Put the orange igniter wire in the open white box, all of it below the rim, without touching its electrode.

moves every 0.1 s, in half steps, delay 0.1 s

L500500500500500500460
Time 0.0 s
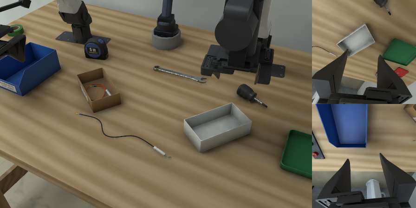C540 R399611438500600500593500464075 L539603396500600500593500464075

L493502505500502500460
L480504511499506502460
L454508524498512503473
L424512539497520505500
L401516551496526507500
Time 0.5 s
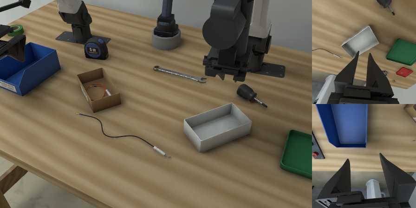C540 R399611438500600500593500464075 L531605400498600499590502457024

L390516558496530507500
L384516564495532509500
L384518569495532509500
L384520569496532507500
L385520567496532507500
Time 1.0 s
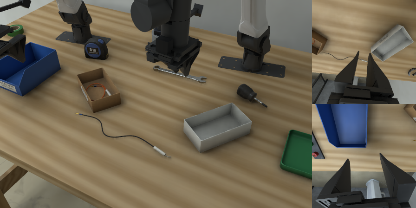C540 R399611438500600500593500464075 L502609415490599496575505434024

L385518563496532507500
L383516562496532507500
L385518563496532507500
L388522565496532507500
L388528565495532509500
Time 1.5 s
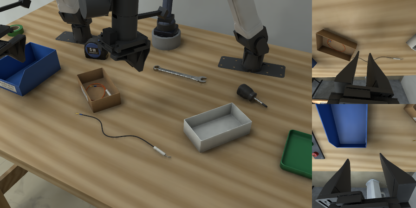C540 R399611438500600500593500464075 L477613428484599496557506418024

L388534565495532509500
L393538560496530507500
L401542556496530507500
L417538547495524504500
L440532535496518502500
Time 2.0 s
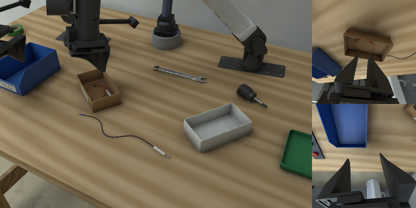C540 R399611438500600500593500464075 L453621441477597497536506407024

L465520521
L485510510500504500500
hold
hold
L498516499500500500500
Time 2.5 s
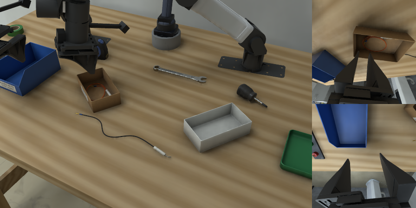C540 R399611438500600500593500464075 L448624444476597498532506406024

L497534498502498501500
L497556498
L498566499502498501500
L500556500
L500538500
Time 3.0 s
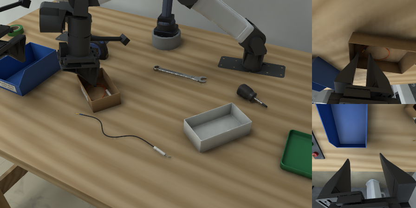C540 R399611438500600500593500464075 L448636443476597498533507406024

L498524499
L498522499500500500476
hold
L495520504
hold
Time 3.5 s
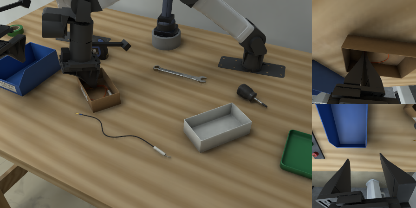C540 R399611438500600500593500464075 L448637443476597497533505406002

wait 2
L497506505
L498490503
L502464497504496500500
L505438487502494501500
L513422466502488501500
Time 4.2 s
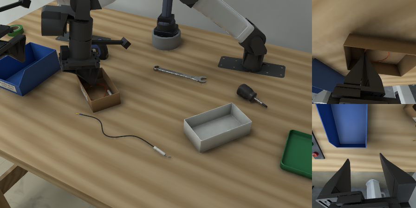C540 R399611438500600500593500464075 L448633442475597498534507406002

L519414448502484501500
L523408441500480504500
L526404448499478506500
L523402465498478511500
L518406481499478513500
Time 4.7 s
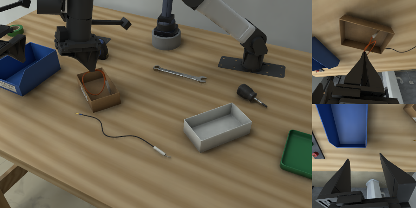C540 R399611438500600500594500465075 L453612431472596494546508412002

L514426492497482512500
L510448494498488508500
L506472497
hold
hold
